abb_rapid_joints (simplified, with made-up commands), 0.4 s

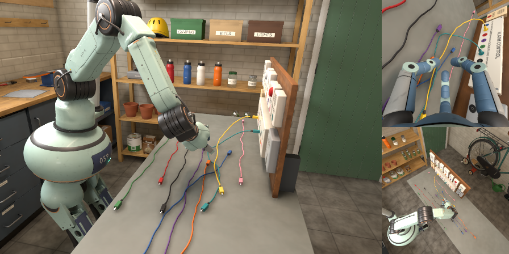R joints 27 39 98 -119 -71 97, 504 -48 97, 21 78 -59, 90 7 42, 25, tips 0 -21 146, 18 11 147, -18 10 147. Torso joints 291. Base. Camera 621 -855 477, -19 91 -36, 98 22 3
MoveAbsJ [27.4,38.9,97.7,-119.5,-70.9,96.8], v10, fine, tool0;
g_MoveTo 25.4;
Set_thumb [0.0,-20.7,146.4];
Set_index [18.0,10.7,146.9];
Set_middle [-17.9,10.1,146.7];
Set_torso [291.2];
Set_base [0.0,0.0,0.0];

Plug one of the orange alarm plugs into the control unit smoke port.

MoveAbsJ [27.7,46.1,90.5,-125.8,-73.1,96.2], v150, fine, tool0;
g_MoveTo 25.6;
Set_thumb [0.0,-21.4,146.6];
Set_index [18.4,10.3,147.0];
Set_middle [-17.9,10.0,146.8];
